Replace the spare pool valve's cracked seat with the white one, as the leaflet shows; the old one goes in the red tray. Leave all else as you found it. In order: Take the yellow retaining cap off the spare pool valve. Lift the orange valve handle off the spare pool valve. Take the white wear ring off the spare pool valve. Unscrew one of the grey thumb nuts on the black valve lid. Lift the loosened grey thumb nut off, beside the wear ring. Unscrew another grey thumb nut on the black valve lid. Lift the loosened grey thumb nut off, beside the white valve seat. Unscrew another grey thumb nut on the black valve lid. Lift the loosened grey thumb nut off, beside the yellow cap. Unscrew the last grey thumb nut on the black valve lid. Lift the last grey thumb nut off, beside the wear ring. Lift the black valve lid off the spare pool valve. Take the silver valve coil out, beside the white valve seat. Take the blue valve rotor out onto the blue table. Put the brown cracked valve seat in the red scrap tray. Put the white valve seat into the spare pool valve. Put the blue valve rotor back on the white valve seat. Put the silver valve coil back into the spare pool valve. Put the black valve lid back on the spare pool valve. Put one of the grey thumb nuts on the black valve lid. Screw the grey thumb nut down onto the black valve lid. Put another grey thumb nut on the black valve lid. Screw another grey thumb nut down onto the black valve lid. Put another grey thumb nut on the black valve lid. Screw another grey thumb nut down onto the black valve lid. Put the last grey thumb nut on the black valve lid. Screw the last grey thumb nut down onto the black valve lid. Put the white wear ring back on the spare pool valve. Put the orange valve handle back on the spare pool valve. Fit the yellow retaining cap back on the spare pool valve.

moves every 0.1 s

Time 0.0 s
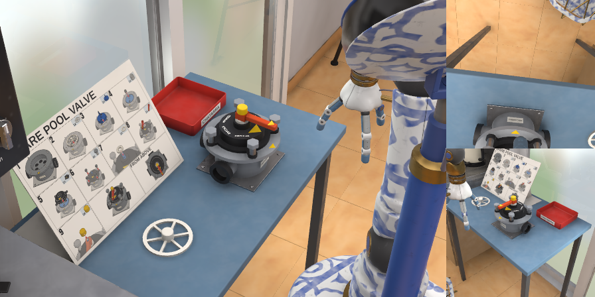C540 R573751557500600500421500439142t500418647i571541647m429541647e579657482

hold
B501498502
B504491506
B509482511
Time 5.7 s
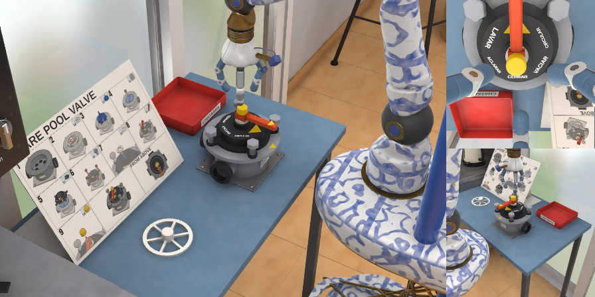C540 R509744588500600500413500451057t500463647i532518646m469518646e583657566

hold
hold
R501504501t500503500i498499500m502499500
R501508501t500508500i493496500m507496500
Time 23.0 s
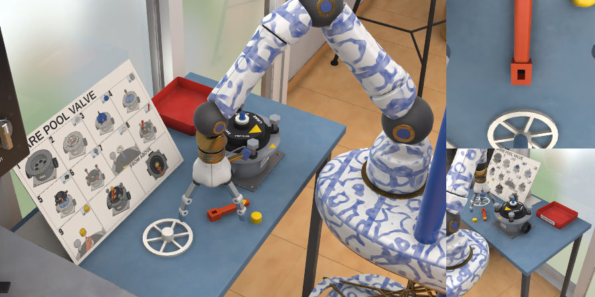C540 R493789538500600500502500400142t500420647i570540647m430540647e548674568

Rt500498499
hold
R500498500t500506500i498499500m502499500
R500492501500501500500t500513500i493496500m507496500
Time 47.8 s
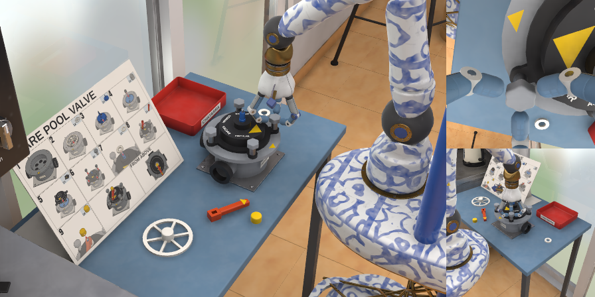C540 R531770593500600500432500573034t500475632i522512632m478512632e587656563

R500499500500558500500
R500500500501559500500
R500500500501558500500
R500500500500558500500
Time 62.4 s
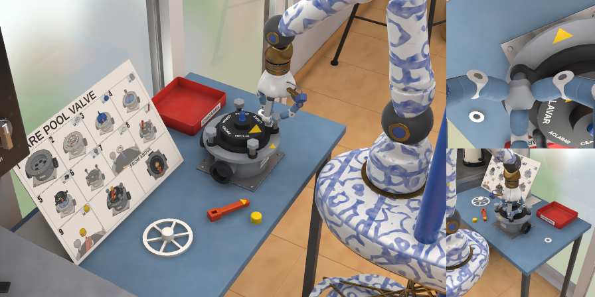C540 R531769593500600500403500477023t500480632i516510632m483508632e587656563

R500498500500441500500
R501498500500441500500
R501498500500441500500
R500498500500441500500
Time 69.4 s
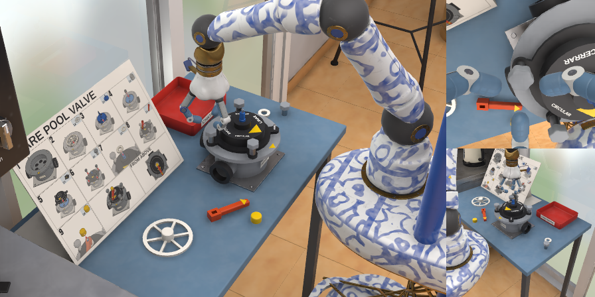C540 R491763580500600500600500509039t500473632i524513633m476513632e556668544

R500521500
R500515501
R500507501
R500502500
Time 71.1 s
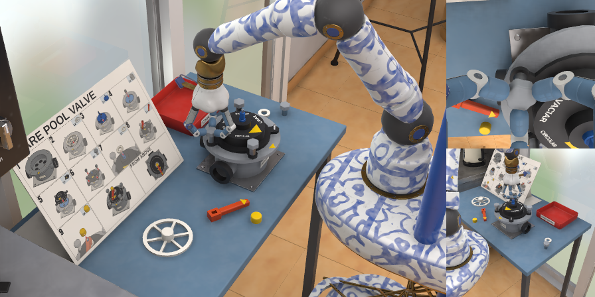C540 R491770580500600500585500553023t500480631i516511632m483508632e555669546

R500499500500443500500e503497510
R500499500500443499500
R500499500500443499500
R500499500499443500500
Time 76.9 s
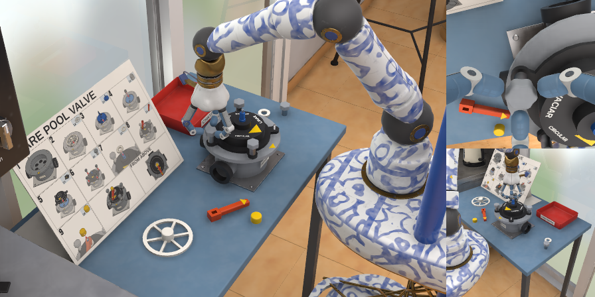C540 R491770580500600500598500520033t500475632i522513633m478512633e554670544

R500500500500513500500t500505500i496498500
Rt500504500i496497500m505497500
R500500500501495500500t500500501i500499500m505497500
R501500500500475500500t500499499i498498498m502498498
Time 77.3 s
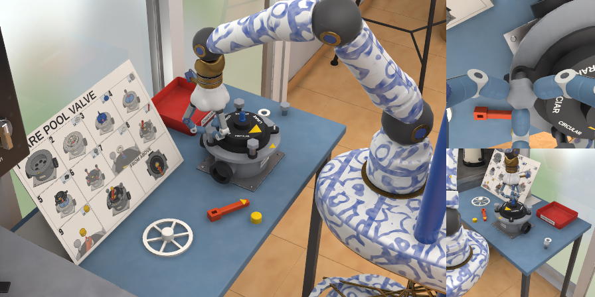C540 R491770580500600500599500511025t500480633i519511633m483510634e554670543

R500500500500454500500t500503497i494496496m506497495
R500500501500445500500t500506496i491495494m508497494
R500500501500443500500i491494495m509496495
R500499500500443500500t500506497i491494494m510496494
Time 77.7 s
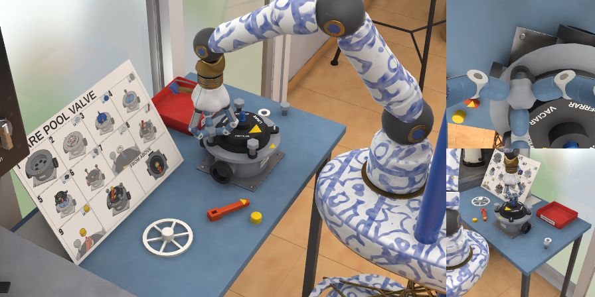C540 R491770580500600500564500577023t500480632i517511632m483509632e556668549

R500499500500443500500i491493494
R499499500500442500500
R499499500500442499500
R499500500500443499500
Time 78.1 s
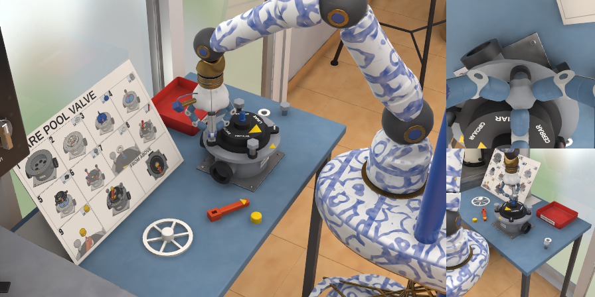C540 R491770580500600500483500598023t500480632i517510632m483509632e557667554

R500500500499443500500
R500500500499442500500
R500500499500442499500
R500500499500442499500
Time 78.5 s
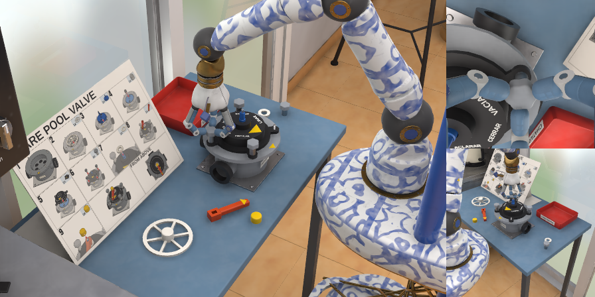C540 R491770580500600500413500550023t500480632i517510632m483509632e559666559

R500500499500443500500
R500500499500443500500
R500500499500443499500
R500500499500442499500e501501506
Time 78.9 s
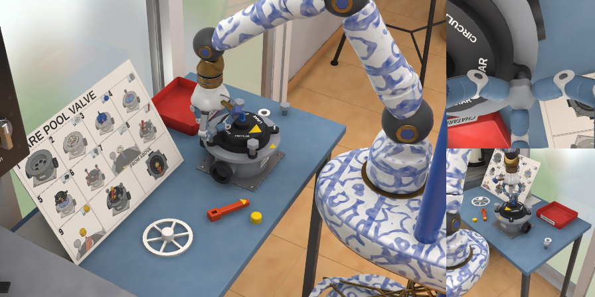C540 R491770580500600500406500466023t500480632i517510632m483509632e560666564

R501500499500442500500
R501500499500443500500
R501500500500443499500
R501500500500442499500
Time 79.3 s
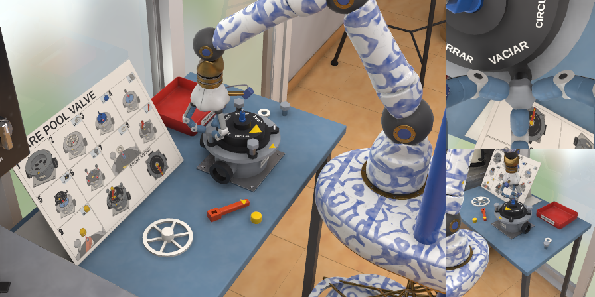C540 R491770580500600500464500407023t500480632i517510632m483509632e561666567

R501500500500442499500
R501500500500443499500
R501500500500442500500
R501500500499442500500
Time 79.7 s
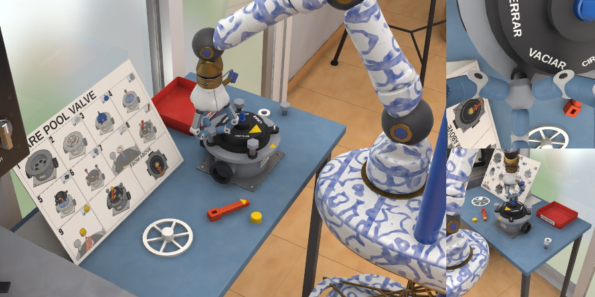C540 R491770580500600500549500413023t500480632i517510632m483509632e562666572

R501500500499446499500
R501500501500467500500
R501500501500488500500
hold
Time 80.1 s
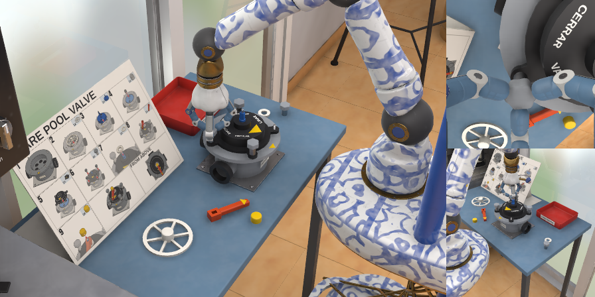C540 R491769580500600500586500449023t500480632i517510632m483509632e562667575

R500500501500501500500
hold
Rt500505497i494495496m508497495
Rt500502499i498498499m503499499
R501501500500502500500t500499500i501500500m499500500
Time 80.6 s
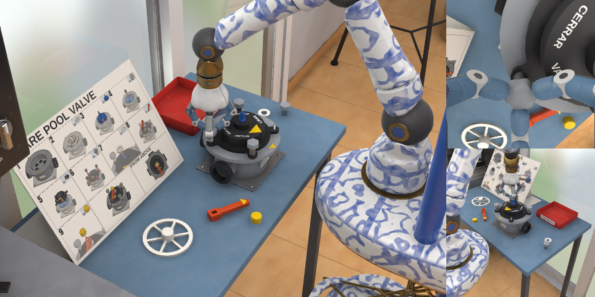C540 R491769580500600500586500449024t500480632i518510632m483509632e562667575

Rt500498500i501501500
R500501501500506500500t500498500i501501500m498501500
R500500501500526500500t500498500i502501500
R500500500500547500500t500497500i503502500m497502500
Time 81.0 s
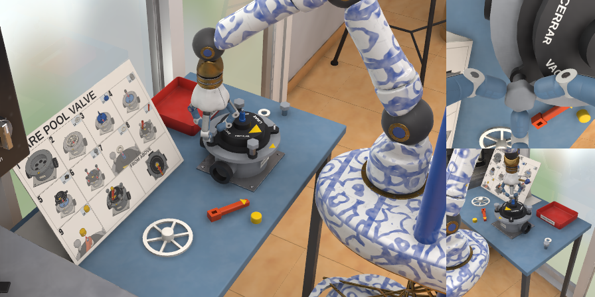C540 R491770580500600500568500427029t500477632i520511632m481510632e562667574

R500499500500557501500t500498500i502501500
R500499500500558501500
R500500500500558500500m499501500
R500500499500559500500m499501500
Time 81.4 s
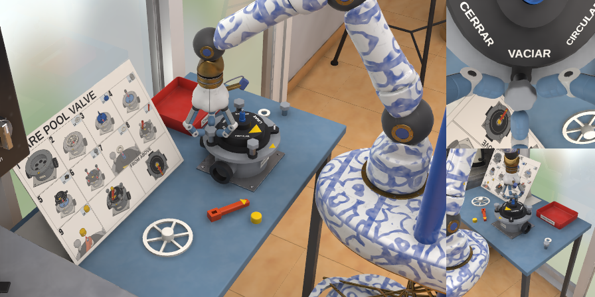C540 R491770580500600500487500401033t500475632i521512632m479512632e561666570

R500500500500558500500i501501500e496499486
R500499500500558500500t500499501
R500499500500559500500
R500500500500559500500m500501500
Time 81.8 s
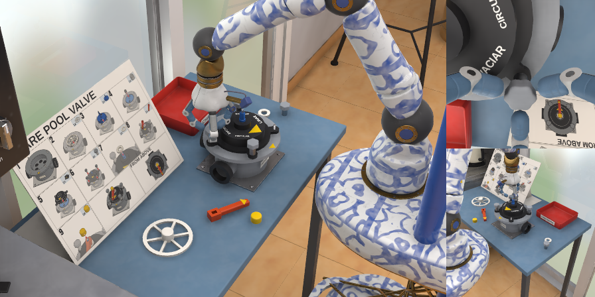C540 R491770580500600500415500447035t500474633i522513632m478512632e560666564

R500500500500559500500
R500500500500558500500
R500500500500558500500
R500500500500558500500
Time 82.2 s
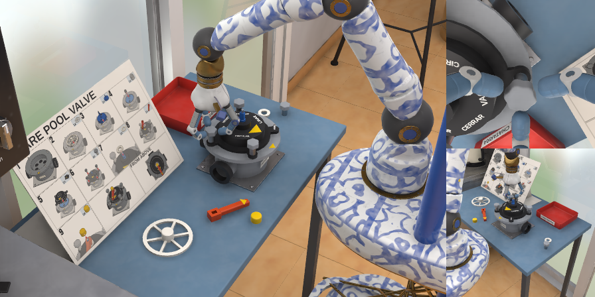C540 R491770580500600500405500532035t500474633i522513632m478513632e559666560

R500499500501559500500
R500499500501558500500
R500500500500558501500
R500500500500558501500
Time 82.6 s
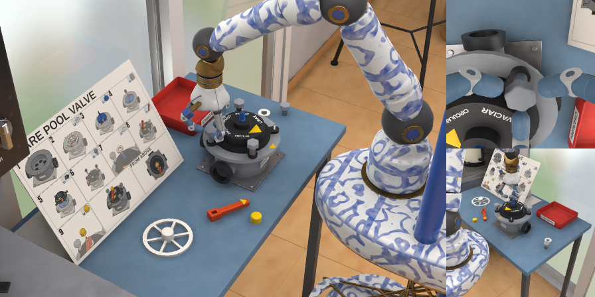C540 R491770580500600500465500594035t500474633i522513632m478513632e558666556

R501499500500558500500
R500499500500558500500
R500500500500558500500e495504485
R500500500500558500500
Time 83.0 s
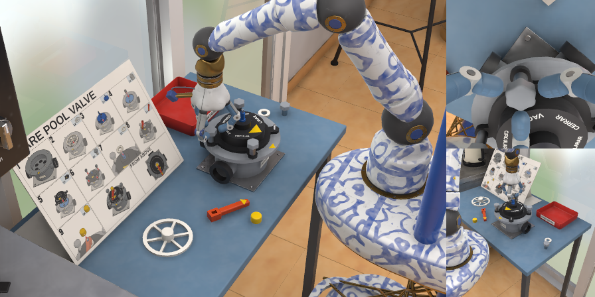C540 R491770580500600500550500586035t500474633i522513632m478513632e556668551

R500500499501558500500
R500500500501554500500t500503500i498499501m502499501
R500500500500534501500t500505500i496498501m504497501
R500499500500513501500t500505500m504497500
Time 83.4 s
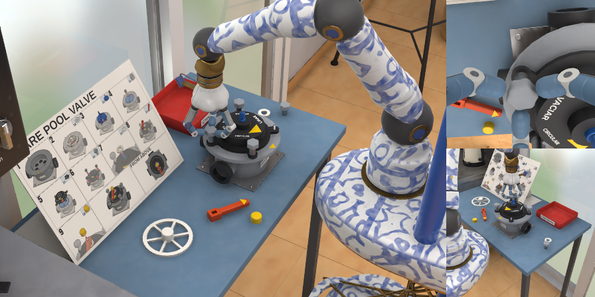C540 R491770580500600500592500539029t500478633i520512633m480511633e555669546

Rt500504500i495497500m505497500
R500500500500496499500t500503500i495497500m505497500
R500500500500475499500t500499500i498499499m501499499
R500500500500453500500t500501498i495497496m505497496
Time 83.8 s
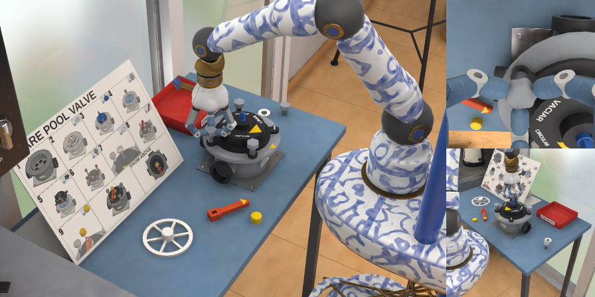C540 R491770580500600500579500561025t500479633i518511634m482509633e555669547

R500501500500444500500t500505496i491494493m509496493
R500500500500441500500t500507495i489492492m512495492
R500499500500441500500i490493493m511496493
R500499500500441500500t500506497
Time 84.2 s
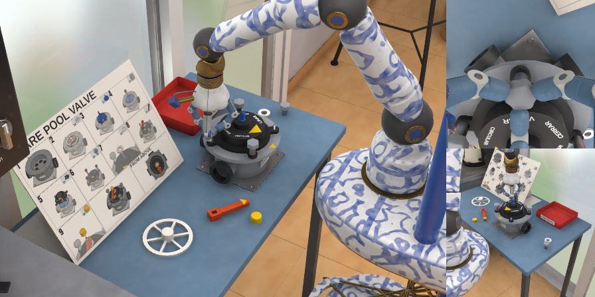C540 R491770580500600500503500600023t500480631i517511632m483509632e557667553

R500499500500441500500
R500499500499442499500
R500499500500441499500
R500499499500441500500
